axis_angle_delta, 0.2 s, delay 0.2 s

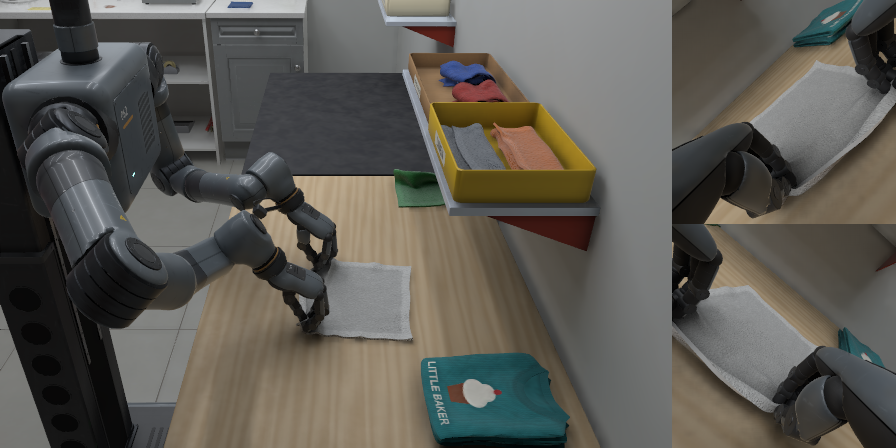R 432 -143 26, -2 1 -100, 100 1 -2, 0, tips 17 44 121, 24 58 125, 6 57 124, -13 52 121. L 450 41 25, -3 0 -100, -98 21 3, 0, tips 16 -49 119, 24 -53 124, 6 -55 124, -13 -50 121. Base. Camera 476 -1061 782, 1 86 -51, 100 -1 0

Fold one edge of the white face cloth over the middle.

right position: 1.4 -0.3 2.2; rotation: 0.08 1.00 0.00 10.3; thumb: 0.5 2.8 -1.6; index: -0.2 -2.2 -1.0; middle: 0.0 -1.1 -0.5; ring: 0.0 0.0 0.0
left position: 1.4 0.0 2.3; rotation: 0.15 0.99 0.00 10.0; thumb: 0.6 -2.4 -1.4; index: -0.2 2.0 -1.0; middle: 0.0 1.0 -0.5; ring: 0.0 0.1 0.0
base: 0.0 0.0 0.0
